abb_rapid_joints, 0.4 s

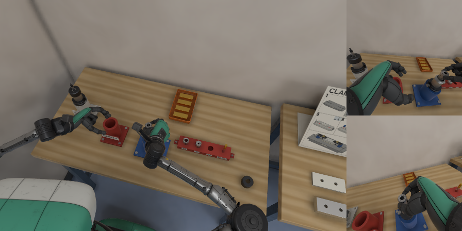R joints 91 58 -82 132 37 -68 128, 516 -70 224, 35 61 -71, 87 -50 1, 12, tips 15 28 125, 15 65 126, 7 45 62, -10 43 56, -22 42 51. L joints 46 65 -35 134 55 -57 88, 481 105 223, 14 -70 -70, -98 -20 0, 62, tips 15 -9 124, 24 -85 125, 6 -85 125, -10 -40 66, -21 -40 60. Torso joints 232. Base. Camera 93 -269 1046, 51 12 -85, 25 -97 1
T_ROB_R: MoveAbsJ [90.6,57.7,-82.3,131.6,37.4,-68.1,127.7], vmax, fine, tool0;
T_ROB_R: g_MoveTo 12.2;
T_ROB_R: Set_thumb [15.0,27.9,124.6];
T_ROB_R: Set_index [14.8,65.2,125.8];
T_ROB_R: Set_middle [6.7,44.9,62.5];
T_ROB_R: Set_ring [-10.1,43.4,56.2];
T_ROB_R: Set_little [-22.1,41.8,50.9];
T_ROB_L: MoveAbsJ [46.3,65.2,-34.9,133.9,54.9,-57.1,88.3], vmax, fine, tool0;
T_ROB_L: g_MoveTo 61.5;
T_ROB_L: Set_thumb [14.8,-8.6,124.4];
T_ROB_L: Set_index [23.6,-85.2,125.4];
T_ROB_L: Set_middle [6.0,-85.1,125.3];
T_ROB_L: Set_ring [-10.1,-40.2,65.9];
T_ROB_L: Set_little [-21.0,-39.5,59.6];
Set_torso [232.4];
Set_base [0.0,0.0,0.0];

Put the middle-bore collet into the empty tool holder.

T_ROB_R: MoveAbsJ [89.6,57.8,-83.6,131.5,35.1,-67.2,128.7], vmax, fine, tool0;
T_ROB_R: g_MoveTo 0.0;
T_ROB_R: Set_thumb [16.0,49.8,117.6];
T_ROB_R: Set_index [18.7,41.9,117.8];
T_ROB_R: Set_ring [-10.2,43.6,56.1];
T_ROB_R: Set_little [-21.7,41.8,50.8];
T_ROB_L: MoveAbsJ [46.1,65.1,-35.1,133.8,54.7,-56.9,88.3], vmax, fine, tool0;
T_ROB_L: g_MoveTo 61.7;
T_ROB_L: Set_thumb [14.9,-8.6,124.4];
T_ROB_L: Set_index [23.7,-85.3,125.4];
T_ROB_L: Set_middle [6.0,-84.9,125.2];
T_ROB_L: Set_ring [-10.2,-40.2,65.9];
T_ROB_L: Set_little [-21.3,-39.6,58.9];
Set_torso [233.6];
